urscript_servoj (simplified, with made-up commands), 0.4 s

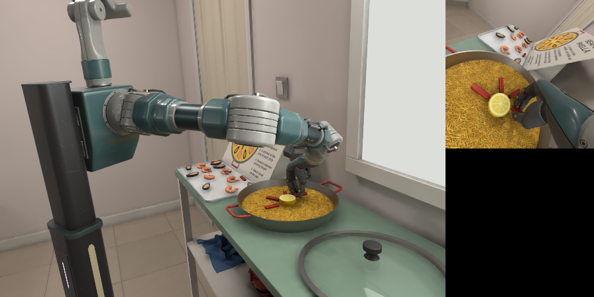R joints 69 93 -87 92 129 -58 -78, 403 -441 56, 0 1 -100, 51 86 0, 9, tips 15 34 125, 23 58 125, 6 58 125, -10 43 56, -22 42 51. Torso joints 704. Base. Camera -451 -848 475, 75 61 -27, 61 -79 -7
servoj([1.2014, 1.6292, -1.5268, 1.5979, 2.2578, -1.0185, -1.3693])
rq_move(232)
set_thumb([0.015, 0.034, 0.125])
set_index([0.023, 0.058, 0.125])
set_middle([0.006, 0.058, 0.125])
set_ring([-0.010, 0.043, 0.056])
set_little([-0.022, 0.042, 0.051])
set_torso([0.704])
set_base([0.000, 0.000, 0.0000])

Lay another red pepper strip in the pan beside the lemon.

servoj([1.1775, 1.6129, -1.5466, 1.5816, 2.2760, -0.9843, -1.4030])
rq_move(255)
set_thumb([0.015, 0.044, 0.122])
set_index([0.023, 0.054, 0.123])
set_middle([0.006, 0.053, 0.123])
set_ring([-0.010, 0.042, 0.056])
set_base([0.000, 0.000, -0.0003])
